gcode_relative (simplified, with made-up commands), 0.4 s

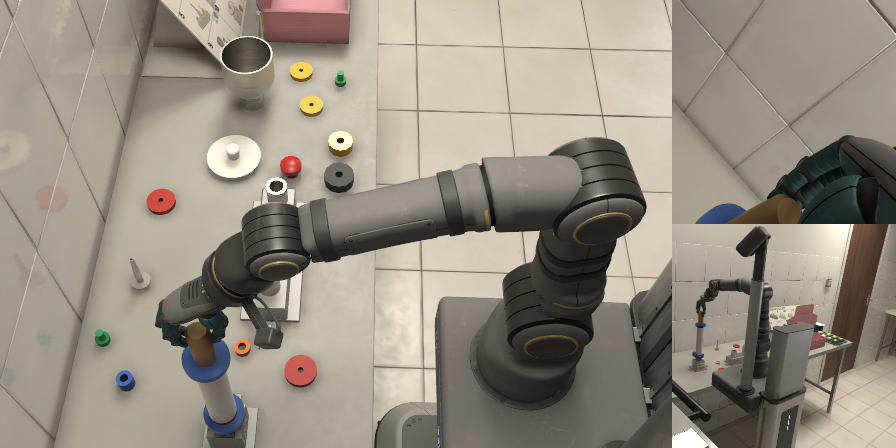R 484 75 348, -1 1 -100, 100 6 -1, 23, tips 12 21 105, 18 57 106, 3 56 105. Base. Camera 301 469 1214, 3 -54 -84, -100 -4 0

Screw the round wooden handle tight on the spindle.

G91 G1 X-0.1 Y-0.6 Z0.8 A0.0 B0.0 C-43.8 S8.1
